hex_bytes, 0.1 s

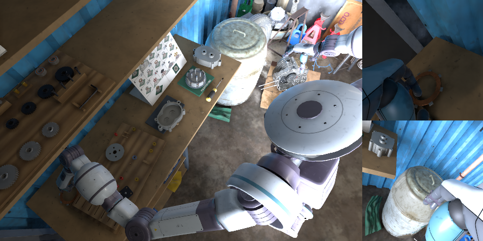R 621 1033 867, 1 100 0, -47 0 88, 119, tips 21 -14 152, 30 130 154, 6 130 155. L -614 1137 193, 9 99 -4, 67 -3 74, 17, tips 24 -32 133, 26 -84 135, 8 -54 93. Base. Camera 1185, -5 90 43, 100 5 0

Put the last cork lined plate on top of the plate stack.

8008008008008008000008008008008008008008008008008167C08577FD8007E4DBB800800800800800800800800800800800800
